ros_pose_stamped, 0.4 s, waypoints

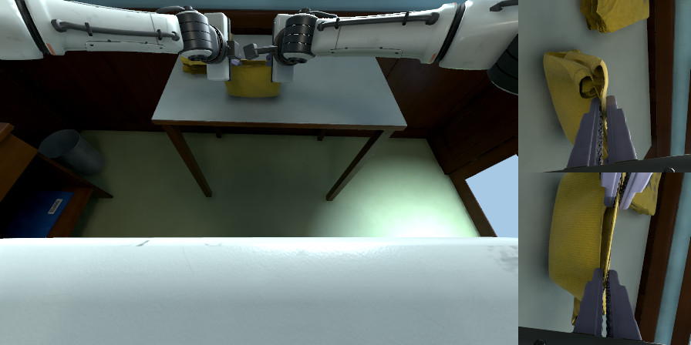R 716 -36 922, 79 15 -60, 61 -2 79, 5. L 720 66 922, 77 -20 -60, 61 -2 79, 6. Base. Head 0 60. Camera 136 0 1256, 50 0 -87, 0 -100 0
right_pose: {position: {x: 0.7164, y: -0.0363, z: 0.9217}, orientation: {x: 0.614, y: 0.650, z: 0.363, w: 0.261}}
right_gripper: {position: 0.0051}
left_pose: {position: {x: 0.7203, y: 0.0661, z: 0.9219}, orientation: {x: 0.670, y: 0.593, z: 0.250, w: 0.369}}
left_gripper: {position: 0.0060}
base: {forward: 0.0000, left: 0.0000, turn_left: 0.000}
head: {pan: -0.002, tilt: 1.050}

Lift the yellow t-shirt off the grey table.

right_pose: {position: {x: 0.6807, y: -0.0331, z: 0.8944}, orientation: {x: 0.591, y: 0.635, z: 0.398, w: 0.300}}
right_gripper: {position: 0.0000}
left_pose: {position: {x: 0.6847, y: 0.0695, z: 0.8946}, orientation: {x: 0.653, y: 0.571, z: 0.287, w: 0.407}}
left_gripper: {position: 0.0000}
base: {forward: 0.0001, left: 0.0000, turn_left: 0.000}
